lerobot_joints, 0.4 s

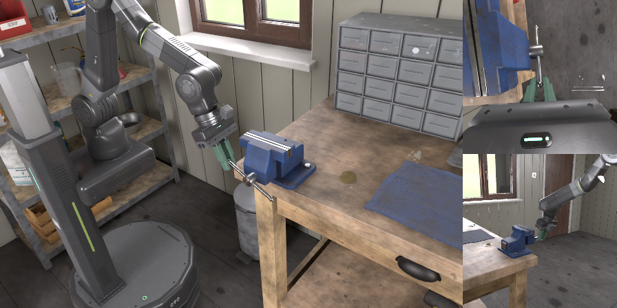R joints 78 35 85 -5 40 -163, 106 -581 950, 2 -37 -93, -100 1 -2, 12. Torso joints 408. Camera -449 -1166 1506, 58 60 -55, 67 -74 -10
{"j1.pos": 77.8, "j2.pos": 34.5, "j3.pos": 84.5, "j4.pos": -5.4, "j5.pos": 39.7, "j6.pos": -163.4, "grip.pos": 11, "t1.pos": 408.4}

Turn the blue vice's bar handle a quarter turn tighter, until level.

{"j1.pos": 76.7, "j2.pos": 35.0, "j3.pos": 92.5, "j4.pos": -13.7, "j5.pos": 26.4, "j6.pos": -155.7, "grip.pos": 0, "t1.pos": 408.3}
